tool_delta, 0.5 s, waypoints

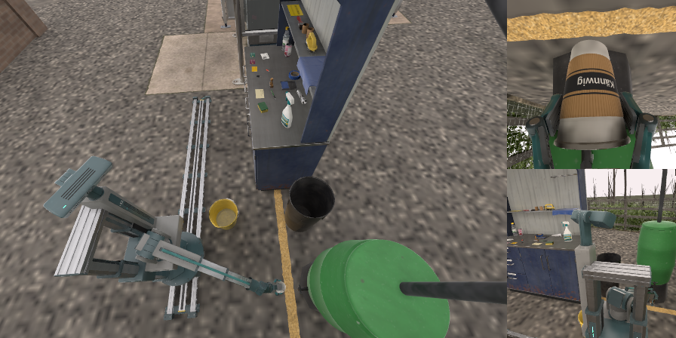R 168 1812 -33, 69 73 2, -3 0 100, 73. Base. Camera 2069, -2 86 51, 100 2 0

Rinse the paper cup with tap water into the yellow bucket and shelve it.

R498546365502500502499 B500500500
